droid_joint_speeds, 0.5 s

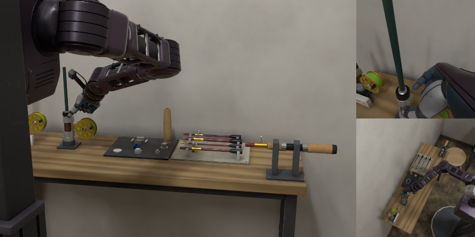R joints 71 16 -102 81 33 -26 106, 544 138 109, -10 65 -75, 99 14 -1, 21, tips 13 15 105, 13 61 106, 6 36 62, -8 34 55, -18 33 50. Torso joints 729. Base. Camera -802 -627 537, 91 29 -28, 30 -95 0

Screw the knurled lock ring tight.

[0.61, -0.56, -1.36, -0.60, 0.66, 1.38, 0.17, 0.73, 0.000, 0.000, 0.000, 0.000, 0.002, 0.000, 0.000, 0.000, 0.000, 0.000, 0.000, 0.000, 0.000, 0.000, 0.000, -0.001, 0.000, 0.000, 0.000]
